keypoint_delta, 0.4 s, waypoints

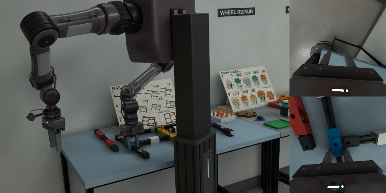R -92 584 1529, 0 100 0, 92 0 39, 32. L -386 451 1235, 0 100 0, -65 0 76, 44. Base. Camera 602, -1 21 98, 100 6 0

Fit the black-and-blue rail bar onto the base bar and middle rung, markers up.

R500501500505499503497499499 L500500500 B500500500
